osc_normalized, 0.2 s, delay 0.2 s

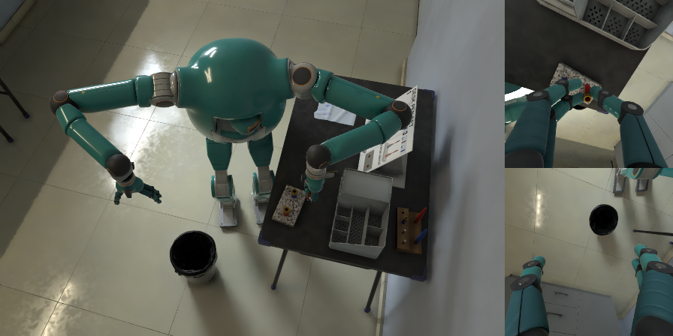R 334 -381 831, 0 0 -100, 0 100 0, 126, tips 0 -75 146, 12 74 147, -12 74 147. L 412 224 895, 0 0 -100, 100 -1 0, 8, tips 0 10 146, 12 -18 147, -12 -12 145. Base. Camera 1070 -5 2178, -52 3 -85, 9 100 -2

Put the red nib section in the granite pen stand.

[0.000, 0.000, 0.000, 0.000, 0.000, 0.000, -1.00, 0.000, 0.000, 0.000, 0.000, 0.000, 0.000, 0.000, 0.000, 0.000, -0.017, -0.154, -0.100, -0.003, 0.012, -0.010, 1.00, 0.000, 0.000, 0.000, 0.000, 0.000, 0.000, 0.000, 0.000, 0.000, 0.000, 0.000, 0.000]
